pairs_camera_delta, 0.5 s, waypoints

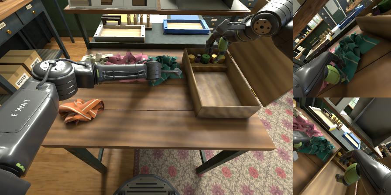R 259 -167 534, -2 54 84, -16 -83 53, 40, tips 15 19 124, 24 75 125, 6 74 125, -9 40 66, -21 39 60. L 35 -99 715, 0 46 89, -2 89 -46, 20, tips 15 -30 124, 24 -65 126, 7 -65 125, -10 -40 66, -22 -39 59. Base. Head 0 52. Camera 521, 1 -61 -79

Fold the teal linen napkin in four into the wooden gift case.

R: position x=+0 y=+0 z=+0 rotation rx=+0.3 ry=+0.1 rz=+0.7 grip=+1 thumb thumb_x=-1 thumb_y=-1 thumb_z=+0 index index_x=+0 index_y=+0 index_z=+0 middle middle_x=+0 middle_y=+0 middle_z=+0 little little_x=-1 little_y=+0 little_z=+0 | L: position x=+0 y=+1 z=+2 grip=-19 thumb thumb_x=+0 thumb_y=-9 thumb_z=+0 index index_x=+0 index_y=+12 index_z=+0 middle middle_x=+0 middle_y=+10 middle_z=+0 ring ring_x=+0 ring_y=+0 ring_z=+0 little little_x=+0 little_y=+0 little_z=+0 | base forward=+0 left=+0 turn_left=+0.0 | head pan=-0.8 tilt=-0.1
